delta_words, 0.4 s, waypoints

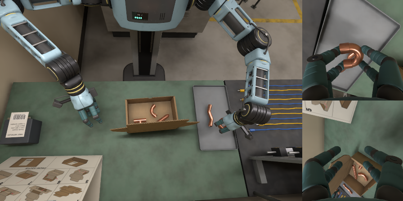R -188 598 124, 23 84 -50, -35 55 76, 46, tips 19 -31 131, 19 32 131, -19 31 131, -19 -31 131. L 392 700 117, 1 100 -2, -87 0 -49, 31, tips 19 24 131, 19 -24 131, -19 -19 130, -19 21 131. Base. Camera 795, 6 95 31, 100 -6 0

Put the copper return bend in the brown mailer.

R right 0 open 1t500500500i500500500m500500500r500500500 L left 112 up 22 away 82 tipaway 1 cw 12 close 15t500489497i500516495m500512496r500483494 B500500500
